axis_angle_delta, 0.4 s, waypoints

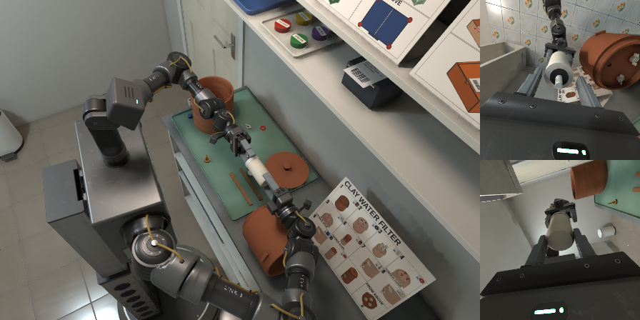R 470 -82 318, -12 99 1, -1 1 -100, 51. L 458 19 316, 12 -99 0, 0 0 -100, 66. Base. Camera 145 -629 1317, 22 54 -81, 93 -37 1

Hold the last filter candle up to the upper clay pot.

right position: 2.6 -9.5 -0.8; rotation: -0.35 -0.91 0.21 9.4; gripper: 4.1
left position: 2.2 8.9 -2.6; rotation: 0.90 -0.41 0.15 13.8
base: 0.0 0.0 0.0
